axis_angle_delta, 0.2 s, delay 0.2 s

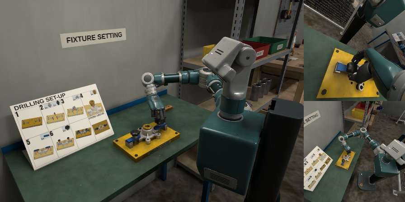R 450 -227 100, 1 1 -100, -86 51 0, 40, tips 15 20 124, 24 74 126, 6 74 125, -10 40 66, -21 39 60. Base. Camera -58 656 678, 48 -77 -42, -85 -53 0

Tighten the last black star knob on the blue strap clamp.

position: -0.1 -0.2 -0.1; rotation: -0.03 0.01 -1.00 18.7; gripper: 2.2; thumb: 0.1 1.4 -0.2; index: -0.1 -0.9 -0.1; middle: 0.0 -0.9 -0.2; ring: 0.0 0.0 -0.3; little: 0.1 0.0 -0.3
base: 0.0 0.0 0.0
